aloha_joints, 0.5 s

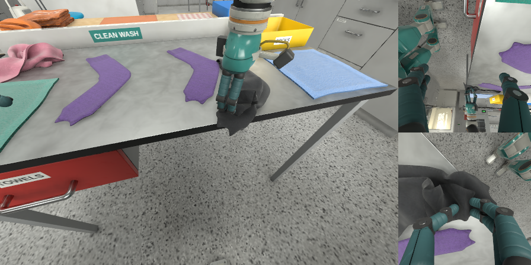R joints 104 49 -120 104 96 -48 -68, 425 -164 823, 0 -1 -100, -74 67 0, 19, tips 0 -20 145, 12 17 146, -12 17 146. L joints -60 140 35 109 -12 34 -14, 362 240 902, 0 -58 -81, 100 0 0, 126, tips 0 75 145, 12 -74 147, -12 -74 147. Torso joints 483. Base. Head -15 50. Camera 183 -20 1034, 62 -17 -77, -26 -97 0
[-1.047, 2.441, 0.604, 1.897, -0.213, 0.586, -0.241, 1.00, 0.000, 0.075, 0.145, 0.012, -0.074, 0.147, -0.012, -0.074, 0.147, 1.820, 0.851, -2.087, 1.815, 1.674, -0.830, -1.193, 0.15, 0.000, -0.020, 0.145, 0.012, 0.017, 0.146, -0.012, 0.017, 0.146, 0.483, 0.000, 0.000, 0.000, -0.260, 0.873]

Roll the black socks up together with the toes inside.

[-1.047, 2.441, 0.604, 1.897, -0.213, 0.586, -0.241, 1.00, 0.000, 0.075, 0.145, 0.012, -0.074, 0.147, -0.012, -0.074, 0.147, 1.820, 0.851, -2.087, 1.815, 1.674, -0.830, -1.193, 0.04, 0.000, -0.012, 0.145, 0.012, 0.008, 0.147, -0.012, 0.010, 0.146, 0.483, 0.000, 0.000, 0.000, -0.260, 0.871]
